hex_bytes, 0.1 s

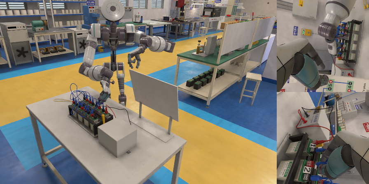R -277 735 1299, -50 78 -38, 52 -7 -85, 0, tips 21 46 152, 24 73 154, 9 56 78. L -14 497 1489, 12 72 -69, 96 8 25, 8, tips 21 -38 153, 24 -79 155, 9 -55 92. Base. Camera 920, 1 44 90, 100 -3 0

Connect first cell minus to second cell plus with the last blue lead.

800800800800800800FFF800800800800800800800800800800800800800800800EEA800800800800800800800800800800800800
